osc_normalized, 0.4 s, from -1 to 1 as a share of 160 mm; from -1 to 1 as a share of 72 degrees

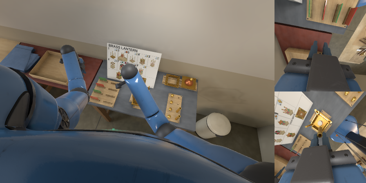R 444 106 268, 21 -13 -97, -70 -72 -6, 17. L 499 543 176, 0 0 -100, -100 0 0, 22. Base. Camera 91 16 940, 43 12 -89, 26 -97 0

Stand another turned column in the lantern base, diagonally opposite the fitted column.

[-0.147, 0.269, -0.037, -0.033, 0.016, -0.011, 1.00, 0.000, 0.000, 0.000, 0.000, 0.000, 0.000, 0.54, 0.000, 0.000, 0.000]
